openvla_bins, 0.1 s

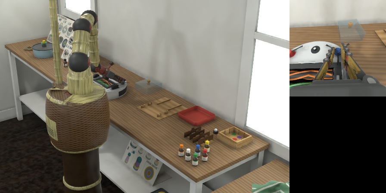R -179 -123 3349, 65 33 69, 60 34 -73, 23. Base. Camera 1400, 0 -91 -42

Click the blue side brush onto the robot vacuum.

128 128 128 128 128 128 65 128 128 128
